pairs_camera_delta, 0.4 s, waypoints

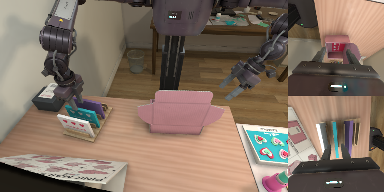R -281 34 666, 2 70 71, 27 -69 67, 32. L 341 -20 660, -46 65 60, -6 65 -75, 70. Base. Camera 1498, -2 -71 -71

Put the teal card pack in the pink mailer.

R: position x=+2 y=+29 z=+28 | L: position x=+0 y=+0 z=+0
